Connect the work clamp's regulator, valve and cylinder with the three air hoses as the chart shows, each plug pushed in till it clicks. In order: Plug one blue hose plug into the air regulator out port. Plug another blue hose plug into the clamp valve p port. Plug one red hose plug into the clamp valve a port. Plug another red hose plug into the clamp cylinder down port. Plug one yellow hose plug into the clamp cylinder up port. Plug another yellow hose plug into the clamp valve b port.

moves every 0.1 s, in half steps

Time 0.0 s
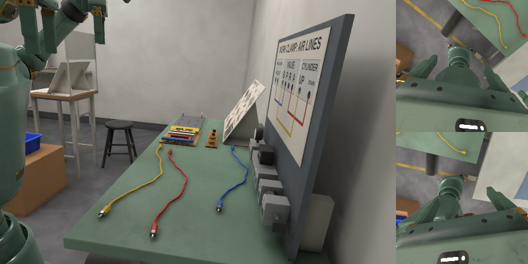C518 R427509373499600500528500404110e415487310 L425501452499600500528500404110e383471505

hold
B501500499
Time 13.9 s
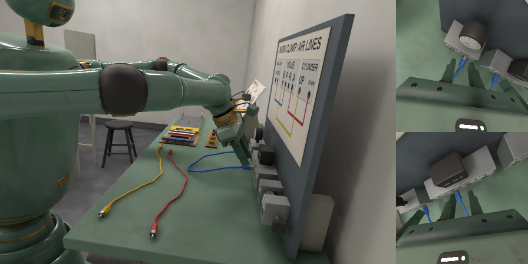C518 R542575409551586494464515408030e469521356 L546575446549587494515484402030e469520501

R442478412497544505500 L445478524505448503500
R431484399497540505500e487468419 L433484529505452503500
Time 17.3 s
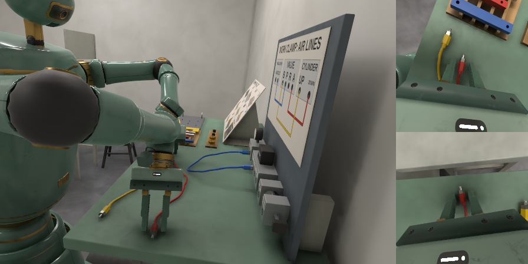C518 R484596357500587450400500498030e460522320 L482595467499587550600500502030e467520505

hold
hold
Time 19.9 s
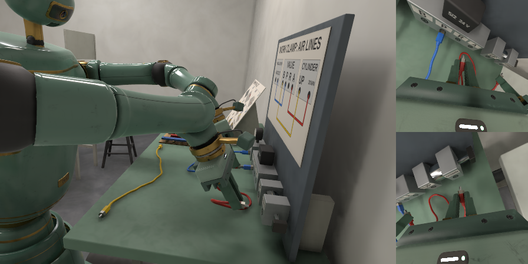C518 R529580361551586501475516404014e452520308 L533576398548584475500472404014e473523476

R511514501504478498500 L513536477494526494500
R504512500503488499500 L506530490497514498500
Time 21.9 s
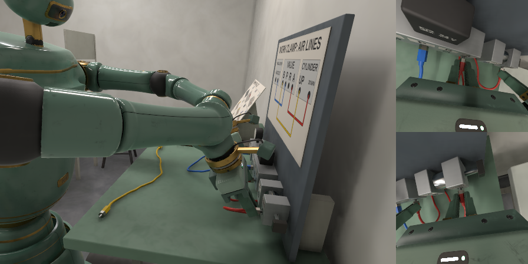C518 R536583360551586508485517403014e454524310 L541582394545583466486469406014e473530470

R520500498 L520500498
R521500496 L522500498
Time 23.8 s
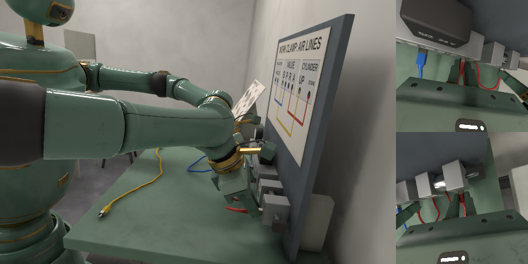C518 R538583360552585508486517403014e454524310 L543582394546582466486469406014e473531470

R495498501501500503516 L497498501500500500516
hold
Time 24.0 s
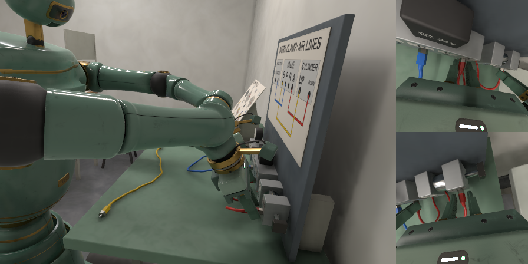C518 R537583360552585508486518403030e454524310 L542582394546582466486469406030e473531470

R497498501500500500500
hold
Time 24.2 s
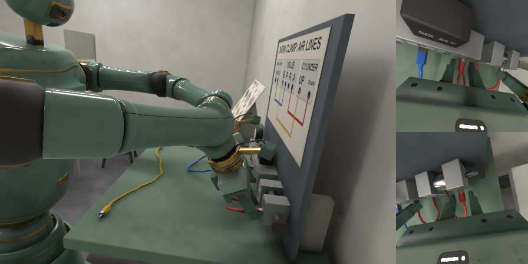C518 R537583360552585508486518403030e454524310 L542582394546582466486469406030e473531470

R498496499500502500500 L499496502500498500500
R498480496500510500500 L499482506503490502500
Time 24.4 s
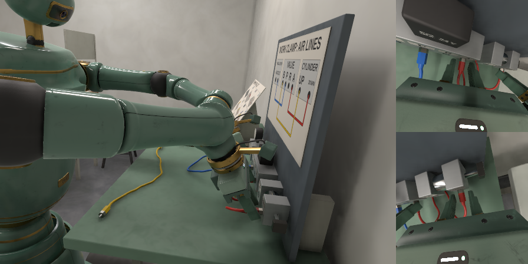C518 R537582360552585507484518403030e454524310 L542582394546582467487469406030e473530470

R495466497499522502500 L495468513505478503500
R483464502497536505500 L486466524506464506500
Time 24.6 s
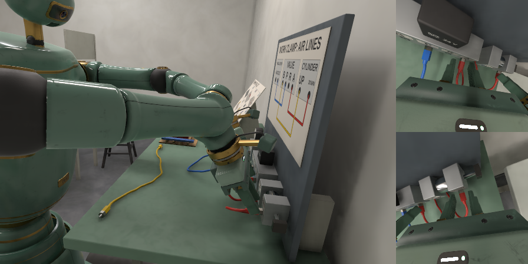C518 R536578359551586501474517405030e454521311 L542578396548584473498471404030e473527469

R468468504494548506500 L473470542509454508500
R445474508495552504500 L454474568510452506500
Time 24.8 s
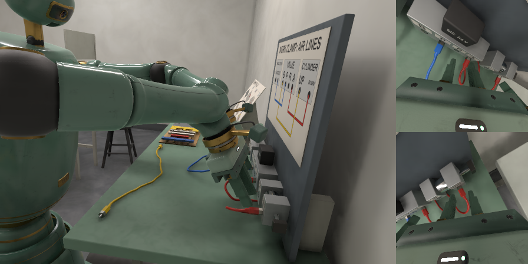C518 R532575360549587490456514411030e455517313 L538575401549586485516475405030e472522470

R425478510497548505500 L440478593509452505500
R415484511497540505500 L432484604508458507500
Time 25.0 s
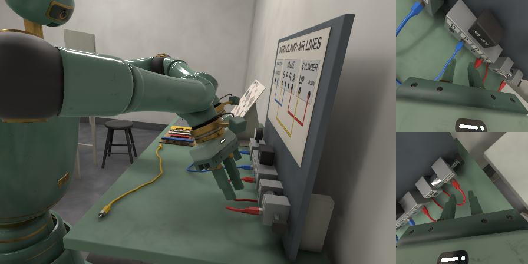C518 R524573361545587481442513420030e455513315 L531572412550587496532477408030e472516477

R413490510497536505500 L431490605508466507500
R412494509497534505500 L429494604508468507500
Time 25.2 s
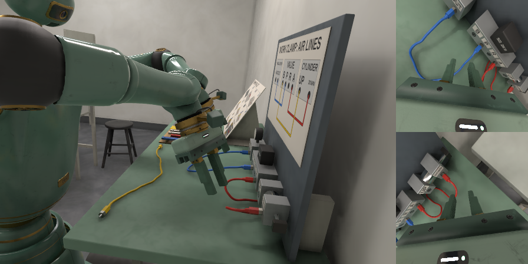C518 R514572362541588475432512428030e455510315 L524572423548587504543480412030e470512485

R411496511497534505500 L426496605508468507500
R408498512497534505500 L424498604508468507500
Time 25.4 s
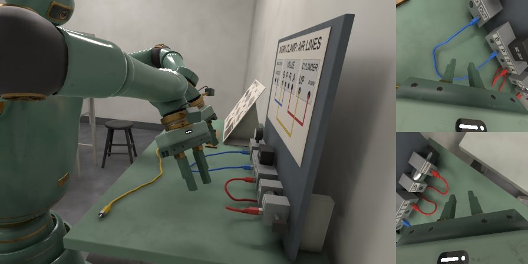C518 R505572363536588469423510437030e454508316 L516571435546588512554483418030e468508493

R406500511497534505500 L421500602506466506500e475482568
R404502510497534505500 L420502600506466506500
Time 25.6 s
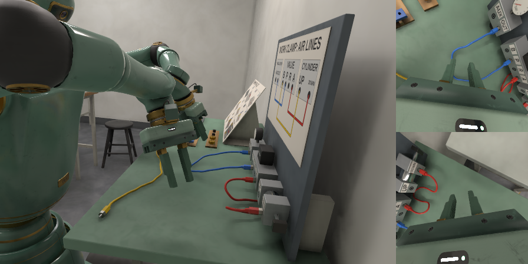C518 R495572365531588464415508447030e455506318 L508571446543588519564485425030e465506501

R402504511499536506500 L418504599508464507500
R401506512499536506500 L414504594509464508500
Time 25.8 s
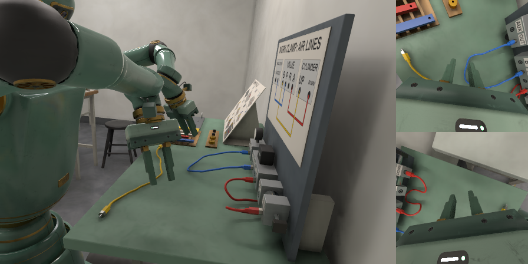C518 R484572366525588460409507459030e455505319 L499572456538588527574488434030e462504508

R396508512497538505500 L411508592509462508500
R392512512496542507500 L406512589508460507500
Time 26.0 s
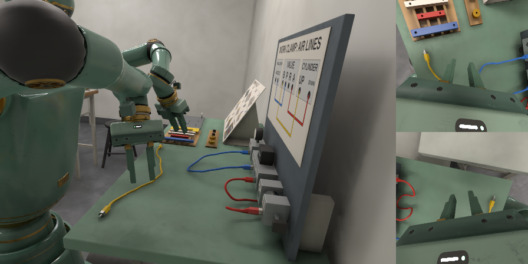C518 R476572367520588457405506469030e456505321 L492572464534588533581491441030e458503514

R391518514498544508500e523536525 L405516582509456508500
R401524512498548508500 L412522565511452509500
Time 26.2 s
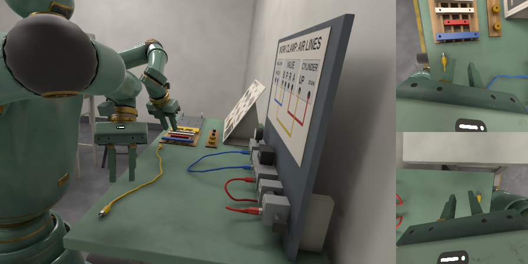C518 R461575369508588453401503489030e459508324 L479575475524588542591495459030e455503519

R419528509496550507500 L426528545511452509500
R446534506496542507500 L448532526508460507500
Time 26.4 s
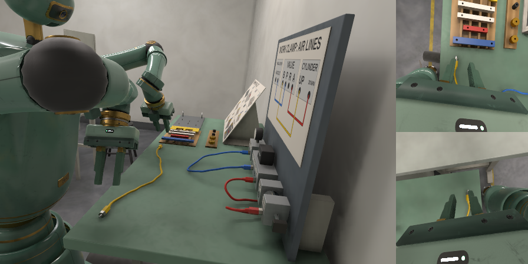C518 R455577369500587451400502503030e461513326 L473577478516587547596498471030e455504520

R469534505499528506500 L471532514506472506500
R487520502501512503500 L488518505
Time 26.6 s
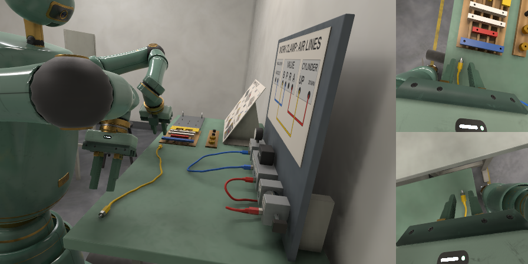C518 R452582370492587451401499516030e462518326 L470581480508586551599501483030e457507519

R496504500500504500500
R497498501
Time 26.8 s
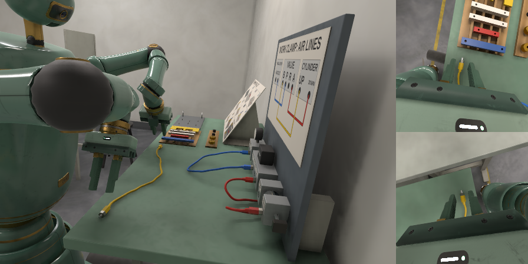C518 R451582370491586451401500517030e463519326 L470581480508586551599501484030e457508519

hold
R500506500 L500506500
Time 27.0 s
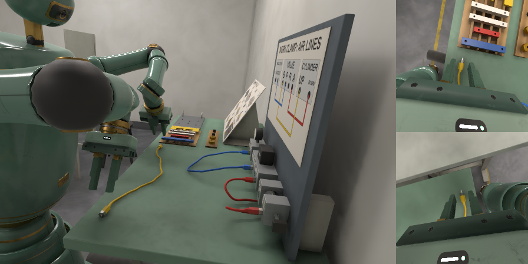C518 R451582370491587451401500517030e463519326 L470581480508586551599501483030e457508519

R502528501 L500528500498500499500
R503548502 L503548499
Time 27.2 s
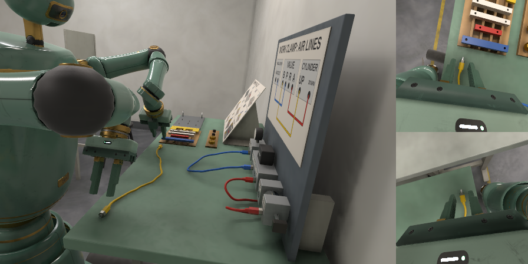C518 R452586370491586451401499517030e463521327 L470585480508586550599501484030e458509519

R503550502 L504552500498500499500
R503542502 L503544499498500499500
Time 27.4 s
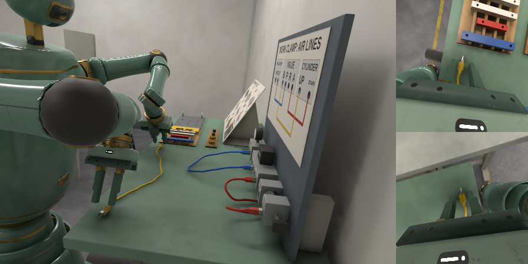C518 R452591370491586450401499517030e464525328 L471591480508586550599500484030e459513518

R502532501 L500532500498500499500
R500522500 L498520499
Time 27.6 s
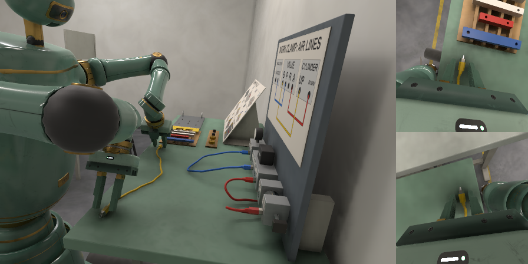C518 R452595370491586450401499516030e464527328 L471594480508586550599500484030e460516518

L498510499
hold
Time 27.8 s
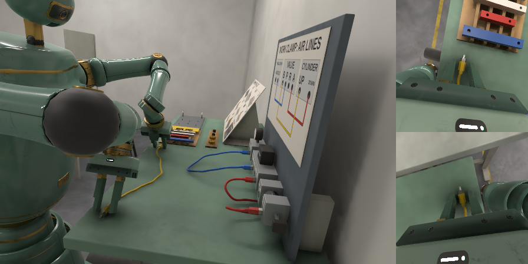C518 R452595370491586450401499516030e464528328 L471595480508586550599500484029e460517518

hold
hold
R500500500500500500470 L500498500500500500470
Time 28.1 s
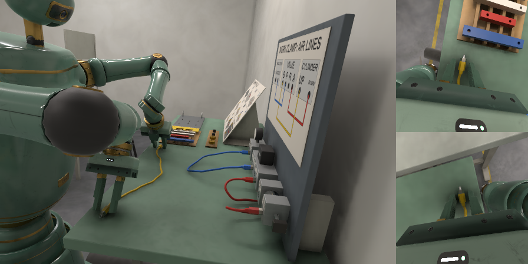C518 R452595370491587451401499516030e464528328 L470595480508586550599500484030e460517518

hold
R497500501
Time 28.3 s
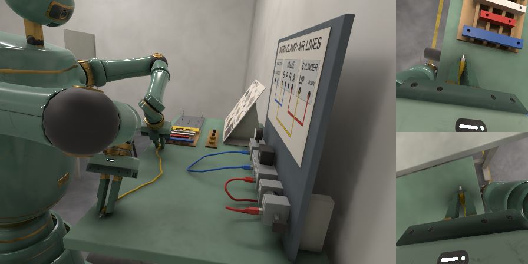C518 R453595370491586451401499516014e464528328 L471595480508586550599500484014e460517518

hold
R498494499 L497494501
